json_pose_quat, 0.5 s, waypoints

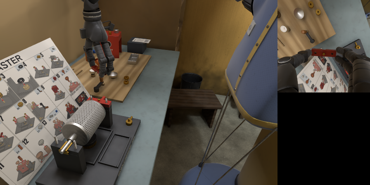R 688 27 964, -2 -1 -100, -77 64 1, 74, tips 0 -49 177, 15 48 178, -15 48 178. Camera 420 673 1293, 13 -83 -55, -98 -18 3
{"arm": {"position": [0.688, 0.027, 0.964], "rotation": [0.009, 0.422, -0.907, -0.001], "gripper": 0.074, "thumb": [0.000, -0.049, 0.177], "index": [0.015, 0.048, 0.178], "middle": [-0.015, 0.048, 0.178]}}

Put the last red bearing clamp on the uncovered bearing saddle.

{"arm": {"position": [0.668, 0.215, 1.009], "rotation": [0.008, 0.566, -0.824, -0.001], "gripper": 0.059, "thumb": [0.000, -0.041, 0.176], "index": [0.015, 0.042, 0.178], "middle": [-0.015, 0.041, 0.177]}}
